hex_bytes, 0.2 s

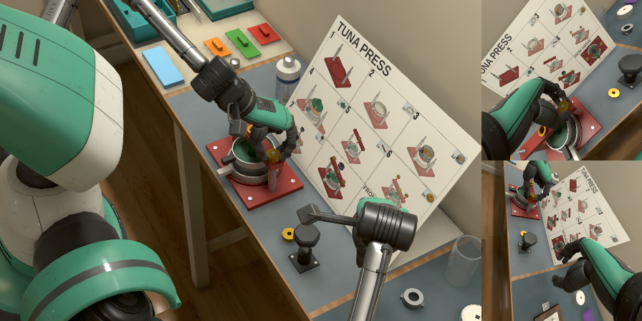R 187 872 608, 0 100 -1, 22 1 98, 34, tips 15 22 124, 23 71 126, 6 71 125, -10 40 66, -21 39 60. L 51 921 862, 0 100 0, -97 0 -22, 18, tips 17 -30 124, 25 -64 125, 5 -63 124, -10 -40 58, -21 -40 53. Base. Camera 1041, -1 74 68, 100 1 0

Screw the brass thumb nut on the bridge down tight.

800800800800800800A6080080080080080080080080080080080080080080080080E7F77F58027FBC29F738008008008008008008008008008017FB7F17FA7F37F6800800800
